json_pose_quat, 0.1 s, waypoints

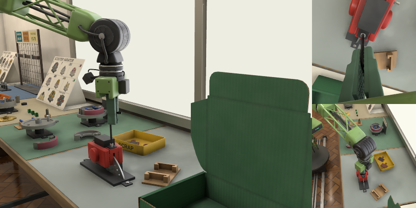R 1038 -93 149, -2 0 -100, 9 100 0, 4. Base. Camera 1285 -922 395, -15 97 -21, 99 15 -2
{"arm": {"position": [1.038, -0.093, 0.149], "rotation": [0.008, -0.047, -0.999, -0.002], "gripper": 0.004}, "base": [0.000, 0.000, 0.000]}

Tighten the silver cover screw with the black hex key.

{"arm": {"position": [1.036, -0.097, 0.148], "rotation": [0.009, -0.368, -0.930, -0.007], "gripper": 0.000}, "base": [0.000, 0.000, 0.001]}
